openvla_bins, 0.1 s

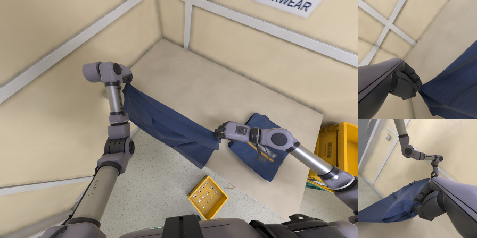R 195 86 577, -32 24 92, -89 -40 -21, 0, tips 12 46 121, 21 56 126, 5 58 126, -11 48 122, -29 50 109. L -299 -215 691, -21 22 95, -55 78 -30, 0, tips 15 -52 119, 21 -57 124, 5 -55 124, -11 -53 121, -30 -54 109. Base. Camera 762, 0 -36 -93

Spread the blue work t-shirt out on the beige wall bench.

128 128 128 128 128 128 0 128 128 128 128 128 128 128 128 128 128 128 128 128 128 128 128 128 128 128 128 128 0 128 128 128 128 128 128 128 128 128 128 128 128 128 128 128 147 112 128
